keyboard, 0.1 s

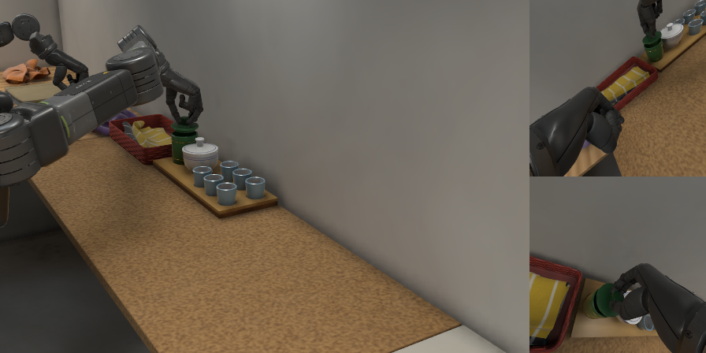R -202 470 1651, 0 100 2, 98 0 20, 8, tips 15 34 124, 23 58 125, 6 56 125, -10 43 56, -22 42 51. L -506 450 1773, 4 99 -10, -94 0 -34, 0, tips 21 -44 81, 17 -48 125, 6 -43 74, -10 -40 66, -22 -39 60. Base. Camera 602, 0 35 94, 100 0 0

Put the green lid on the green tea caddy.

R> a1 f1 w1 x8
